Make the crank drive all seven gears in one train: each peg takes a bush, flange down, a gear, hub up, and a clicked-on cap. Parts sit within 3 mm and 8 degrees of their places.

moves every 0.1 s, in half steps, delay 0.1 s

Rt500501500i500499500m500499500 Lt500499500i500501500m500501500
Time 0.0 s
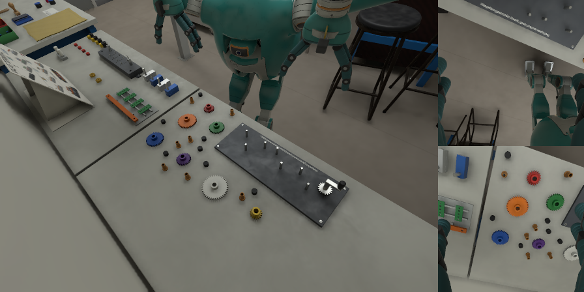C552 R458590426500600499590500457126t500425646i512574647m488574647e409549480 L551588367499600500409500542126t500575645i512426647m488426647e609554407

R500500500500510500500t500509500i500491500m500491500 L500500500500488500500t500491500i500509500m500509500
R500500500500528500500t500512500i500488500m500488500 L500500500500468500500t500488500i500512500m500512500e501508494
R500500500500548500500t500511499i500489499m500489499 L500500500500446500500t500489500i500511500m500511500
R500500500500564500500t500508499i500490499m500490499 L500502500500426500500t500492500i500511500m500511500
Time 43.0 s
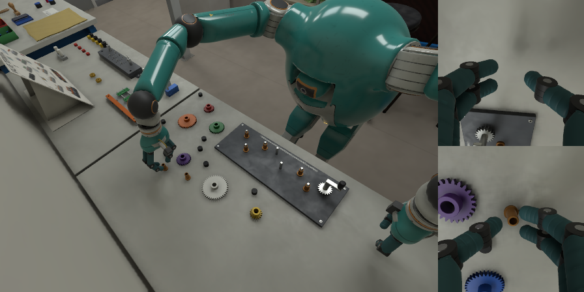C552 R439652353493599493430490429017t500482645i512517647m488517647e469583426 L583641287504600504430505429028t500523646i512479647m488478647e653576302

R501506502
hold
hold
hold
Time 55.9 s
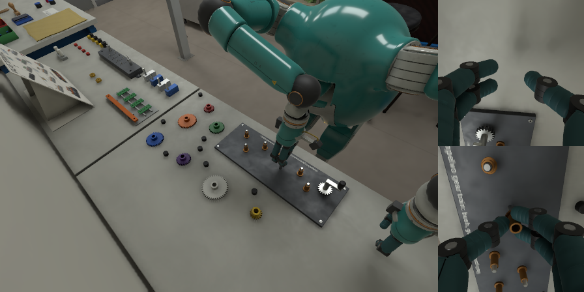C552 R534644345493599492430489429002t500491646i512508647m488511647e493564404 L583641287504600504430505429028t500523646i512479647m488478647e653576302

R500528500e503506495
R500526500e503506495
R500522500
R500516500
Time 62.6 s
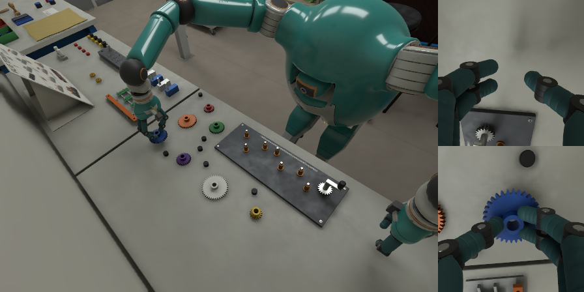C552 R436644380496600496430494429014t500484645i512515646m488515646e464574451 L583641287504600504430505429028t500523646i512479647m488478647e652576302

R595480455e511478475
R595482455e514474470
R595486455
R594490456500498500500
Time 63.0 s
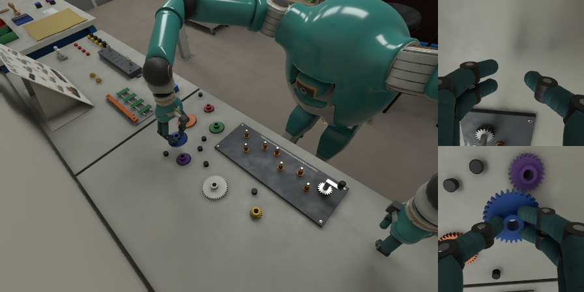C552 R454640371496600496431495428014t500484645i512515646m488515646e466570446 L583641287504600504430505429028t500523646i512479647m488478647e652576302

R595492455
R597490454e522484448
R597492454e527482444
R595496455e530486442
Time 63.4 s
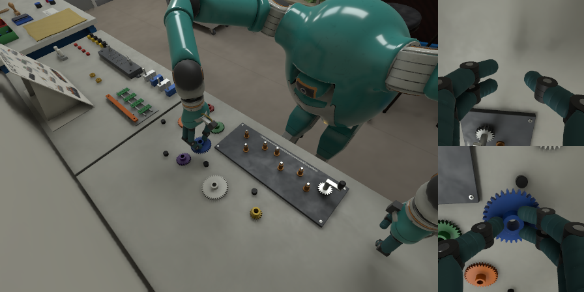C552 R475637361496600496431494428014t500484645i512515646m488515646e469567436 L583641287504600504430505429028t500523646i512479647m488478647e653576302

R595496455e531492440
R595496455500498500500e536492439
R598496455e541492437
R598498455e547494435
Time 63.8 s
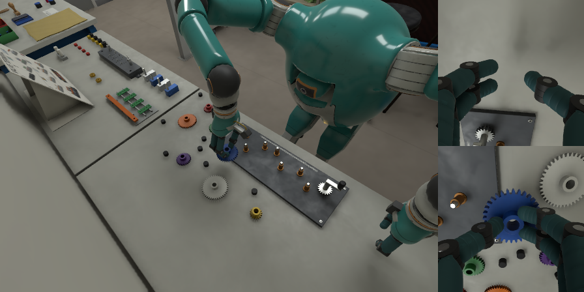C552 R496636351496600496432494427014t500484645i512515646m488515646e477565423 L583641287504600504430505429028t500523646i512479647m488478647e653576302

R595500455e551496437
R594502454499498498500e554500437
R597502454e558504439
R597502454e567502440
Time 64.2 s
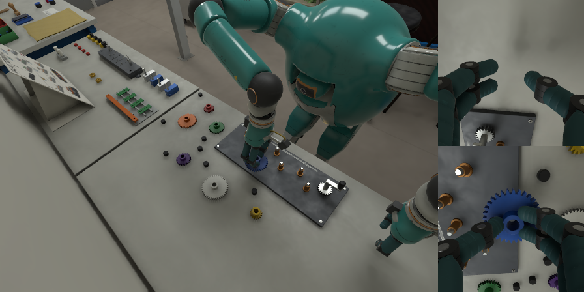C552 R517637341496600496432495427014t500484645i512515646m488515646e488564409 L583641287504600504430505429028t500523646i512479647m488478647e653576302

R595506455500498500500 L500500500
R592506458
R586510460
R571512467
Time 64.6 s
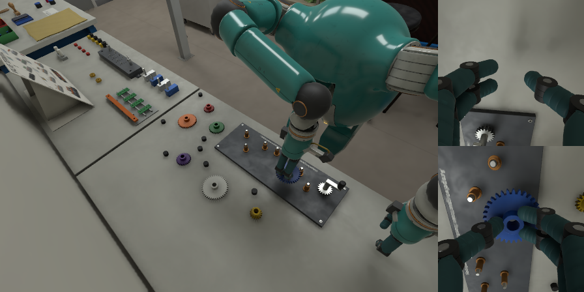C552 R538637331496600496433495426014t500484645i512515646m488515646e503566396 L583641287504600504430505429028t500523646i512479647m488478647e652576302

R545514479
R522510489
hold
hold
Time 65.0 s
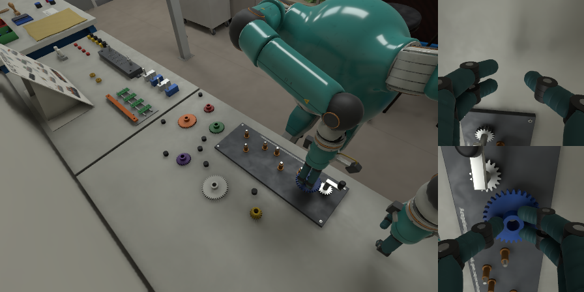C552 R549640326496600496433495426014t500484645i512515646m488515646e513569390 L583641287504600504430505429028t500523646i512479647m488478647e652576302

hold
R499508498
R499516498
R500518500
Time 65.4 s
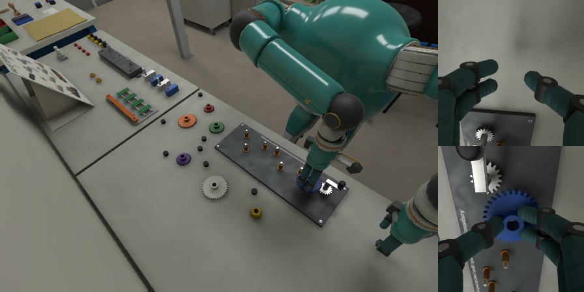C552 R549641326497600496433495426014t500484645i512515646m488515646e513570390 L583641287504600504430505429028t500523646i512479647m488478647e652576302

R500516500
R500514500e504498499
R500512500e503502497
R500512500e500506497
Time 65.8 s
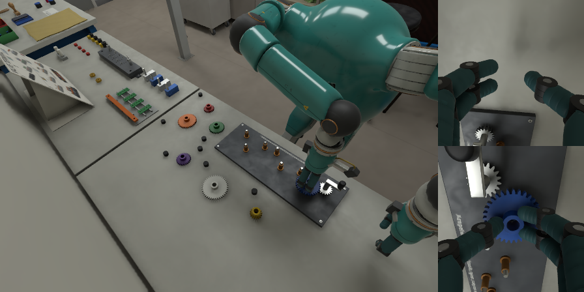C552 R549644326497600496433495426014t500484645i512515646m488515646e513571390 L583641287504600504430505429028t500523646i512479647m488478647e652576302

R500516500
R500516500
R500516500
R500512500
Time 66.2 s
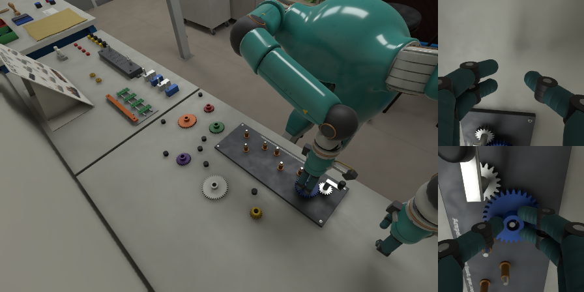C552 R549648326497600496433495426014t500484645i512515646m488515646e513573389 L583641287504600504430505429028t500523646i512479647m488478647e652576302

R500510500
R500506500
hold
hold
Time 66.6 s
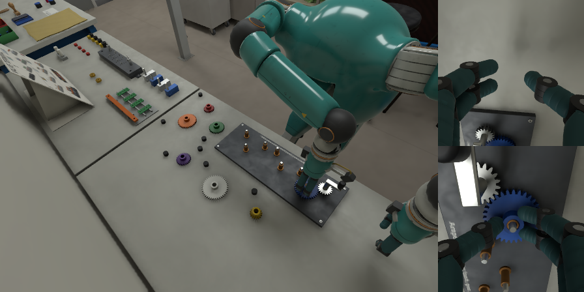C552 R549650326497600496433495426014t500484645i512515646m488515646e513574389 L583641287504600504430505429028t500523646i512479647m488478647e652576302

Rt500504498i500497499m500497499
Rt500499500i500499500m500499500
Rt500499500i500502500m500502500
Rt500498500i500503500m500503500
Rt500497500i500504500m500504500
Rt500496500i500504500m500504500
hold
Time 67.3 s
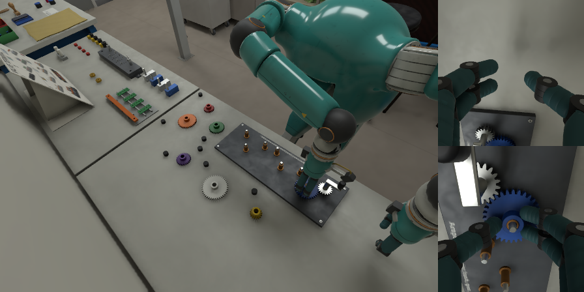C552 R549650326497600496433495426020t500481645i512518646m488518646e513574389 L583641287504600504430505429028t500523646i512479647m488478647e652576302

Rt500498500i500502500
R500492500
R500480500t500499500
R489466509
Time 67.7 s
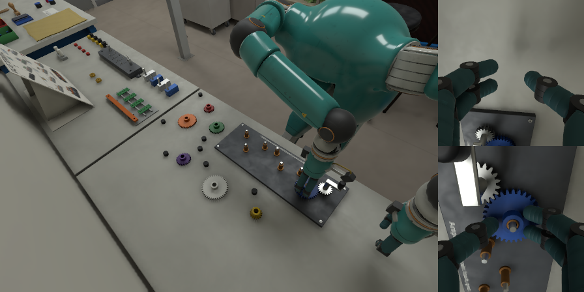C552 R549649326497600496433495426026t500478645i512521646m488521646e513574389 L583641287504600504430505429028t500523646i512479647m488478647e652576302

R471458524
R449462542e446460542
R431478557500502500500e430466553
R420490566e422478559
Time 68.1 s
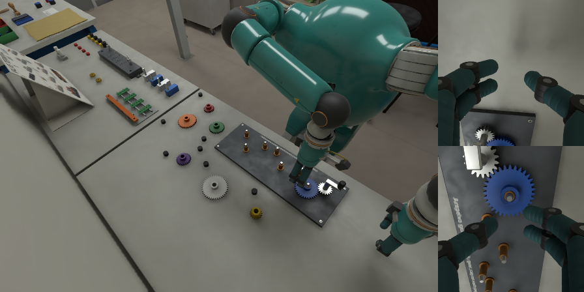C552 R543641331497600496433494426026t500478645i512521646m488521646e506567394 L583641287504600504430505429028t500523646i512479647m488478647e653576302

R417496569e424482565
R417496569e431482570
R417496569
R418498568503502500500
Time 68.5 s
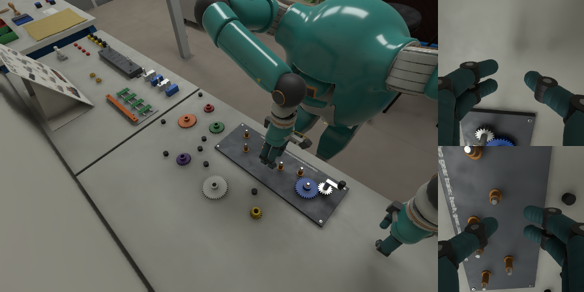C552 R523640347497600495432494426026t500478645i512521646m488521646e485562413 L583641287504600504430505429028t500523646i512479647m488478647e653576302

R418500568
R420502569e449498583
R417502569500502500500e455500587
R418502568e462502586
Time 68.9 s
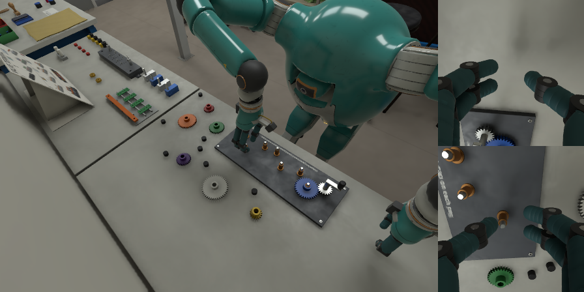C552 R507640361496600496432495427026t500478645i512521646m488521646e476562427 L583641287504600504430505429028t500523646i512479647m488478647e653576302

R418502568e468506586
R418504568e472510588
R418506568e478512586
R418506568e484514584
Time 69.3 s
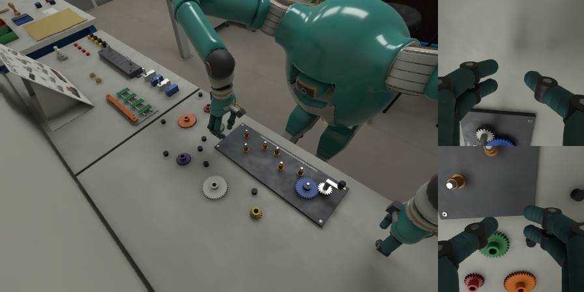C552 R489640376497600496431494428026t500478645i512521646m488521646e468563447 L583641287504600504430505429028t500523646i512479647m488478647e653576302

R421508568500502500500e491512580
R418510568
R418510568
R421514565
